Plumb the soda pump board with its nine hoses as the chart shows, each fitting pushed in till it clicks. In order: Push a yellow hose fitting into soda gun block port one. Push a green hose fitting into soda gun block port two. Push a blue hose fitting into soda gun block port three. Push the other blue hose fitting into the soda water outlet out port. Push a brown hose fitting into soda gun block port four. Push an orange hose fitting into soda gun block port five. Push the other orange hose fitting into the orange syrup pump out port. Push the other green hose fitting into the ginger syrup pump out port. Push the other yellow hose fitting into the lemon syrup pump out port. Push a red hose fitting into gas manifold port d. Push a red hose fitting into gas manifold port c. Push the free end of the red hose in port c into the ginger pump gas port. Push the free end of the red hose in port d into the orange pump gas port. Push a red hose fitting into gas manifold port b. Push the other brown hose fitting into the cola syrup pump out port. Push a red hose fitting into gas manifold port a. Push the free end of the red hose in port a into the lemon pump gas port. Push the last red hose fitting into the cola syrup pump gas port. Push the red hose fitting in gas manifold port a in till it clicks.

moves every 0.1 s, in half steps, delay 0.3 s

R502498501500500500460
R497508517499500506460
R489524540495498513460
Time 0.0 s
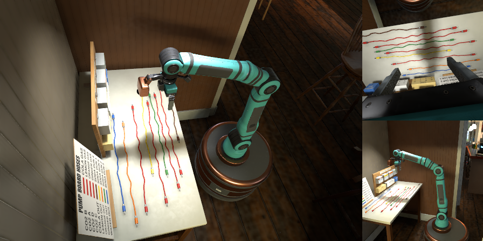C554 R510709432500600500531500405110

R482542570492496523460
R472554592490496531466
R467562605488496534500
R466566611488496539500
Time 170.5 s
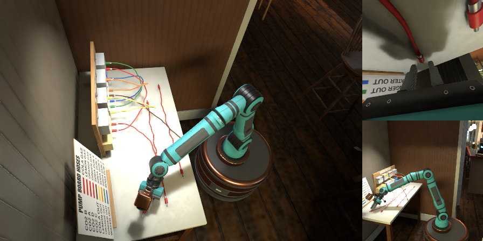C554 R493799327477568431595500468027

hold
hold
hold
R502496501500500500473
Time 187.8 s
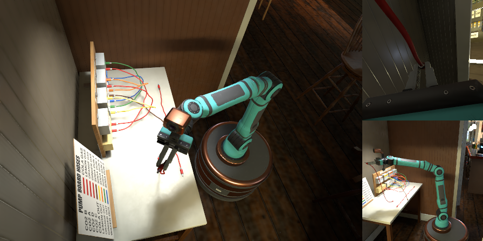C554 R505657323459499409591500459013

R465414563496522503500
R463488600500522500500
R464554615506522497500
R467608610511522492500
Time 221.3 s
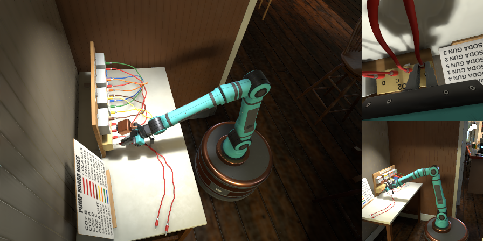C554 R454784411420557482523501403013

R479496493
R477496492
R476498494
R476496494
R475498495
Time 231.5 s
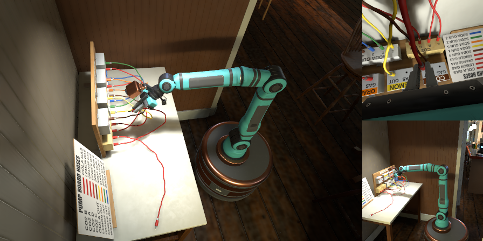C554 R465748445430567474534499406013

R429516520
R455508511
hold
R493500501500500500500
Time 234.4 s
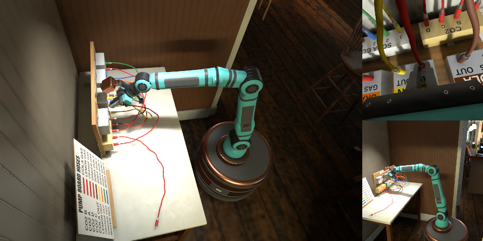C554 R437751450428568483523500403013

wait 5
R498498499
R502498501501500503514
R503498499
R506494501499500502515
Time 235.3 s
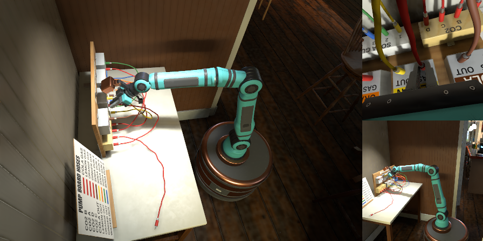C554 R437752450428567483523500403013

R523478504
R545460509
R571440512500492500500
R589430508502484497500
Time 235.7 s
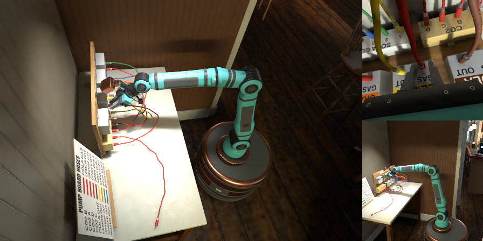C554 R437751450427567483523500403028

R597444478503476495500
R596468439502474492500
R582500401502472492500
R570520383502472492500
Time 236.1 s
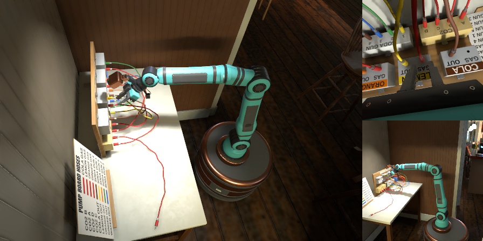C554 R450741451429568478530500405028

R558536374504470493500
R552540373504470493500
R550542372504472493500
R550542372502472492500
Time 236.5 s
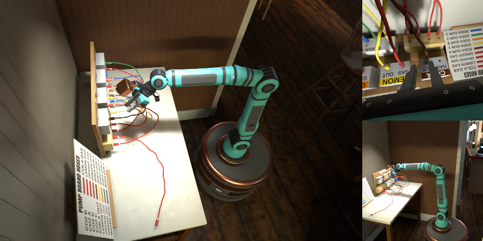C554 R463743434437571469545501411028

R551542371502472492500
R553542372504470493500
R553542372504470493500
R552542373504470493500
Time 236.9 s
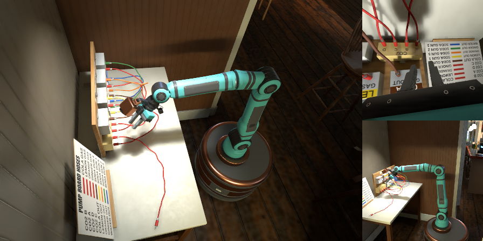C554 R471750412445574461559501419028

R550540372504472493500
R550542372506472494500
R552542373506472494500
R552542373506470494500
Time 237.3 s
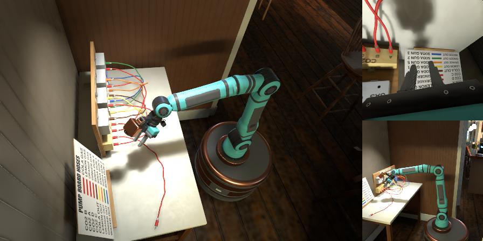C554 R479758391455577455572501430028

R551540375505470496500
R551542375505472496500
R551542375505472496500
R552542373505472496500
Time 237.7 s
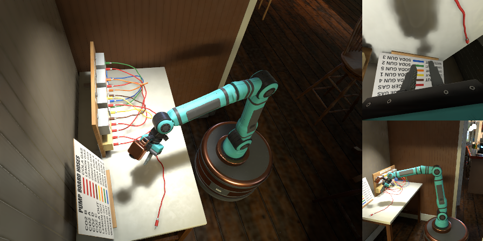C554 R488765369466580451582501443028

R551542375505472496500
R551542375506470497500
R550542377506470497500
R550542377506472497500
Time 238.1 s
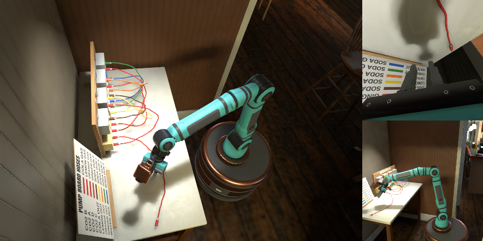C554 R496772348475583450590501457028

R549548383506472497500
R544552392506474497500
R535552416504480497500
R525548443503486499500
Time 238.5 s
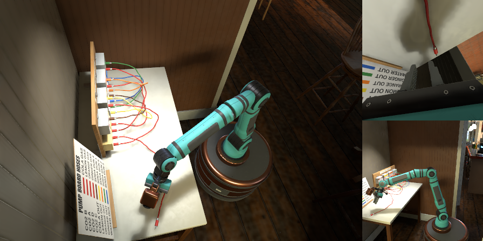C554 R505781325486586450597501475028

R515528469
hold
hold
R502498501498500499500
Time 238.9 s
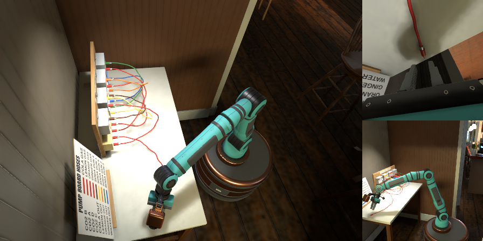C554 R509789315491587451598501483028

hold
R501498503
hold
hold
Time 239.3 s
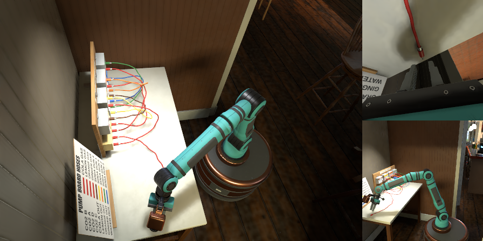C554 R509789314491587451599500483028

hold
R500496504
R499496506
hold
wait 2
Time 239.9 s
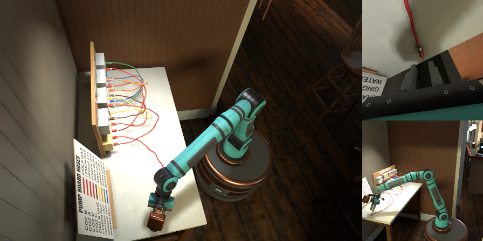C554 R509789315491587451599500483028

R501510498488500500500
R501522494477500504500
R502532492468500505500
R502536492465500506500
R501536494465500506500
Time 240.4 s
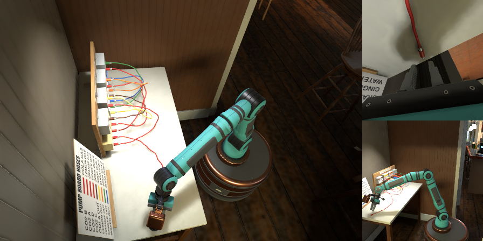C554 R509790315491585448599500483028

R500536496467500507500
R498532499476500505500
R499526502
R501516503
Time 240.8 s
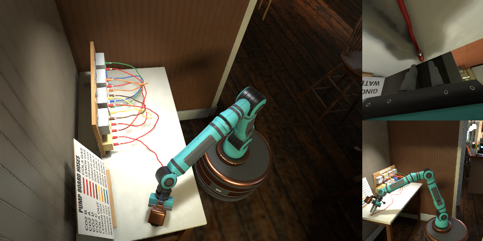C554 R509797313488571430599500483028

R501508503
hold
hold
R502498501500500500472
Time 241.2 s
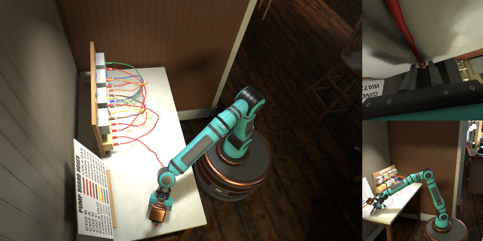C554 R509801313488567427599500483028

hold
hold
hold
R501494503
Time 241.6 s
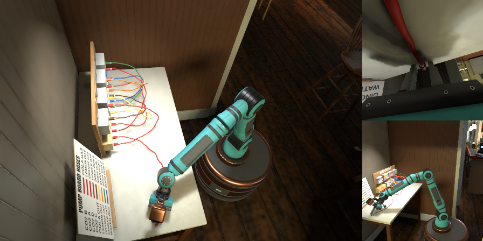C554 R509802313488567427599500483013

R501476503
R499452506500504500500
R495422522500512500500
R488400542500522500500
R480392564500528500500
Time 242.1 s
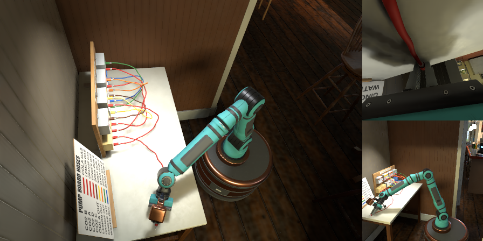C554 R509800313488567427599500483013

R473394581499532502500
R468400594499534502500
R468404603500534500500
R469408606502534501500
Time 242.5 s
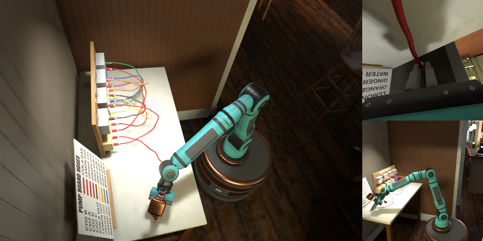C554 R506782322477567429595500469013

R468410608502534501500
R468410608502534501500
R467410610500534500500
R466418614500534500500
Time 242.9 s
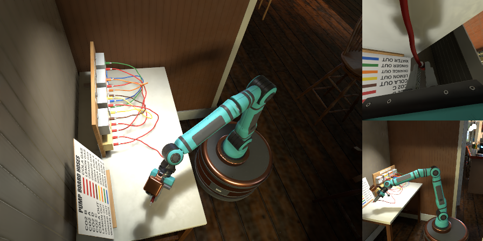C554 R501769337465567434588500453013

R464428619501534503500
R462442626502534501500
R461454632502534501500
R462468634502534501500
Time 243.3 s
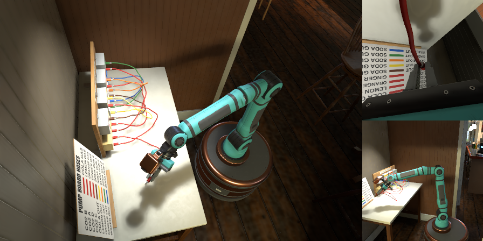C554 R495754355453567442577499437013

R462478639502534501500
R462486639502534501500
R459488640502534501500
R450494635502534501500
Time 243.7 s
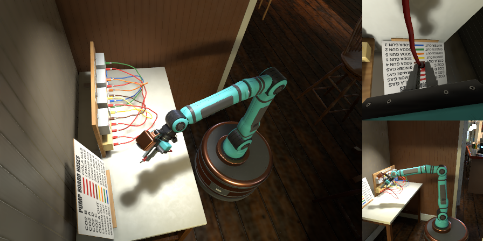C554 R488747377443567453564500423013

R436500627500534500500
R415508608500534500500
R396516589502534501500
R388522561503532499500
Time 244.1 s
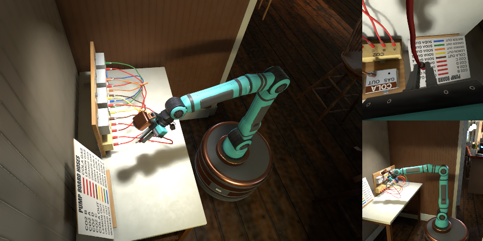C554 R481745400434567465547500412013

R393524541502530501500
R415520521502520501500
R437516511
R465508506502504501500
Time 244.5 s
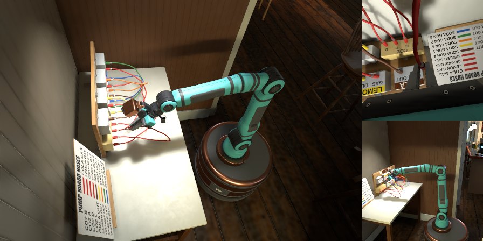C554 R464748415429567478530499404013

R485502503
hold
hold
hold
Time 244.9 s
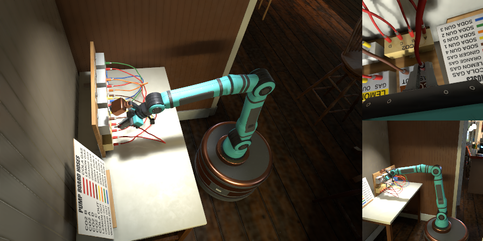C554 R453751417428567483523500403013

hold
R501498498
R502500497
hold
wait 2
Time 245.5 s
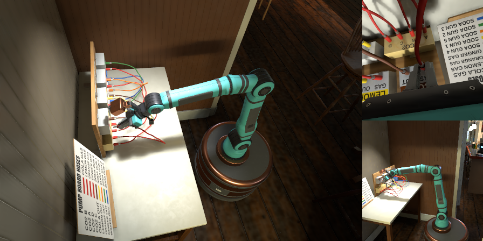C554 R453751417428567483523500403013

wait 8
R502496501
R492498502
R481498501499500502500
R475498500
R474498497
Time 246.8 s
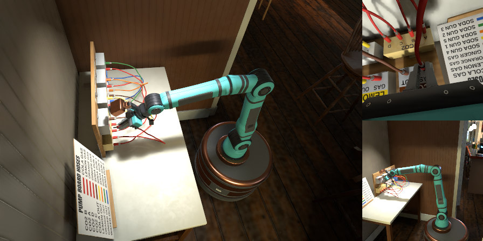C554 R453751416428567483523500403013

R477496496
R476498494
R476498494
R473500494499500502500
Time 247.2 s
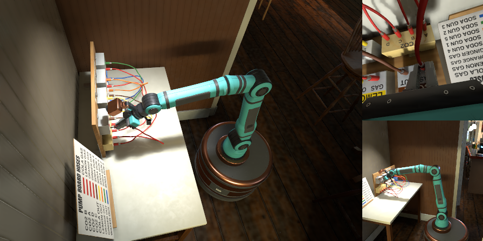C554 R449751416427566483523500403013

R480498496
R482496495500500500500
R486498497
R492498498499500502500
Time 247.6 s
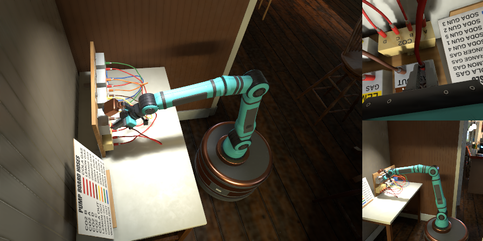C554 R446751416428567483523500403013

hold
hold
hold
hold
hold
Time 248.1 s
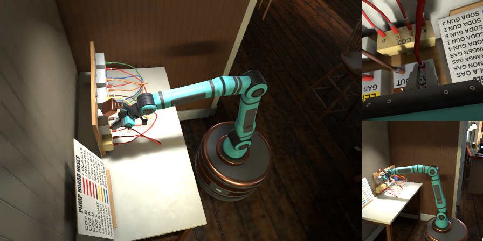C554 R445751415428568483523500403013

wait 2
R496498500
R502498501500500504514
hold
R503498502
R506494501
R508492502500500500513
R520482504
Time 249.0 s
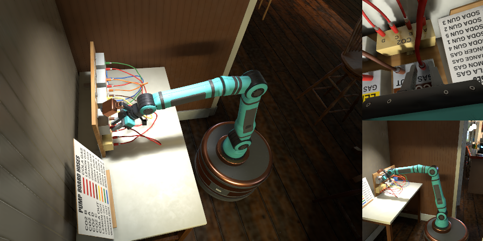C554 R444752415427567483523500403027

R541464509
R567442515
R590426520499500497500
R605424526501500494500
